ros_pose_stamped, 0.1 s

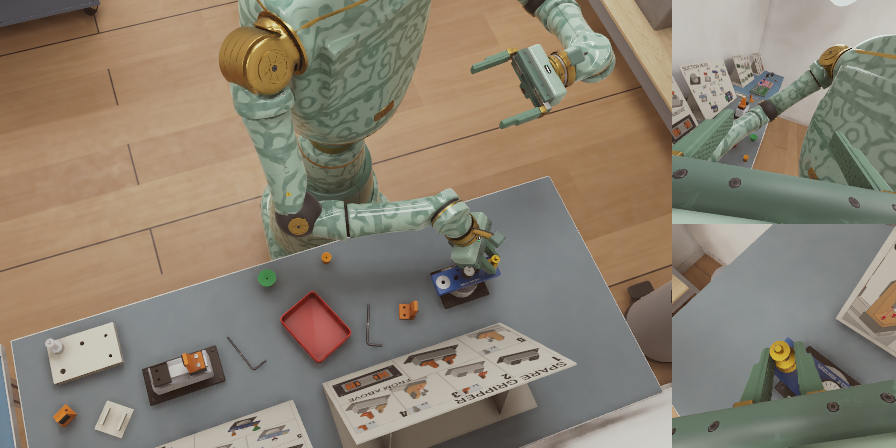R 523 -29 974, 60 29 -75, 44 -90 1, 23. L 326 65 1299, -37 -93 -7, -93 36 9, 110. Base. Camera 586 -659 2288, -25 31 -92, 69 72 5
right_pose: {position: {x: 0.5231, y: -0.0295, z: 0.9742}, orientation: {x: -0.909, y: -0.215, z: -0.348, w: 0.077}}
right_gripper: {position: 0.0235}
left_pose: {position: {x: 0.3261, y: 0.0649, z: 1.2995}, orientation: {x: 0.437, y: -0.586, z: 0.358, w: 0.581}}
left_gripper: {position: 0.1100}
base: {forward: 0.0000, left: 0.0000, turn_left: 0.000}

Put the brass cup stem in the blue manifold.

right_pose: {position: {x: 0.5234, y: -0.0294, z: 0.9738}, orientation: {x: -0.909, y: -0.215, z: -0.348, w: 0.077}}
right_gripper: {position: 0.0355}
left_pose: {position: {x: 0.3262, y: 0.0648, z: 1.2997}, orientation: {x: 0.437, y: -0.586, z: 0.358, w: 0.581}}
